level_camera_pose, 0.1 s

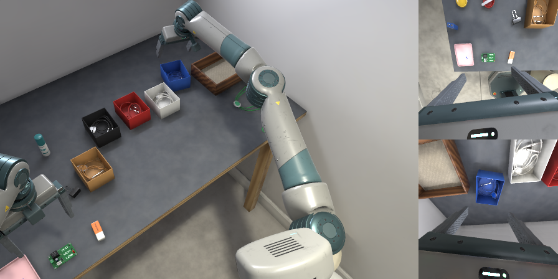R -78 895 1112, -22 88 41, -91 -3 -41, 111. L -346 856 362, 0 100 0, 66 0 75, 128. Camera 1056, 5 79 61, 100 -6 0
R480724528478588541409497459111 L414714340500600500566500575128

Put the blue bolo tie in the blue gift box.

R493719529482590539409499459115
